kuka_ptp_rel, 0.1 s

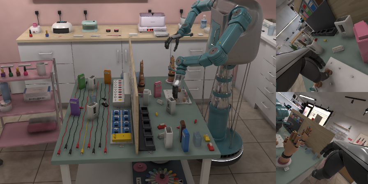R joints 50 75 -90 129 -23 -25 101, 385 -196 207, 28 36 -89, 84 36 41, 58, tips 15 10 124, 21 83 125, 4 83 125. L joints 48 39 -83 92 24 -94 131, 424 298 51, -1 0 -100, -35 -94 0, 22, tips 15 -28 124, 21 -66 126, 4 -66 126. Torso joints 416. Base. Camera 765 1960 921, -5 -89 -45, -100 5 0

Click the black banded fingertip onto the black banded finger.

R: GRIP(58.5)
L: PTP_REL {A1 -0.25, A2 -0.38, A3 -0.03, A4 -0.90, A5 -0.24, A6 0.58, A7 -0.04}
